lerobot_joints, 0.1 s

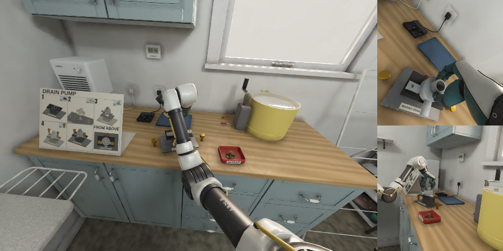R joints 60 9 86 -5 -105 13, 630 -330 134, 0 0 -100, 93 -37 0, 27, tips 15 27 124, 23 68 125, 7 69 125, -10 43 56, -22 42 51. Torso joints 267. Base. Head -32 28. Camera 121 -52 504, 69 -46 -55, -53 -85 5
{"j1.pos": 60.4, "j2.pos": 9.2, "j3.pos": 85.8, "j4.pos": -4.6, "j5.pos": -104.7, "j6.pos": 13.1, "grip.pos": 28, "thumb_x.pos": 14.8, "thumb_y.pos": 26.8, "thumb_z.pos": 123.6, "index_x.pos": 23.4, "index_y.pos": 68.3, "index_z.pos": 125.0, "middle_x.pos": 6.5, "middle_y.pos": 69.1, "middle_z.pos": 124.9, "ring_x.pos": -9.9, "ring_y.pos": 43.4, "ring_z.pos": 55.7, "little_x.pos": -21.8, "little_y.pos": 41.6, "little_z.pos": 50.7, "t1.pos": 266.6, "forward.pos": 0.0, "left.pos": 0.0, "turn_left.pos": 0.0, "pan.pos": -31.9, "tilt.pos": 28.3}

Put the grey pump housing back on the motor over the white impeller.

{"j1.pos": 59.2, "j2.pos": 9.2, "j3.pos": 86.3, "j4.pos": -4.4, "j5.pos": -104.0, "j6.pos": 13.4, "grip.pos": 13, "thumb_x.pos": 15.8, "thumb_y.pos": 37.8, "thumb_z.pos": 120.6, "index_x.pos": 23.4, "index_y.pos": 62.3, "index_z.pos": 124.0, "middle_x.pos": 6.1, "middle_y.pos": 62.2, "middle_z.pos": 122.7, "ring_x.pos": -10.0, "ring_y.pos": 43.7, "ring_z.pos": 55.6, "little_x.pos": -21.4, "little_y.pos": 41.3, "little_z.pos": 51.2, "t1.pos": 266.6, "forward.pos": -0.2, "left.pos": 0.0, "turn_left.pos": 0.0, "pan.pos": -31.9, "tilt.pos": 28.3}
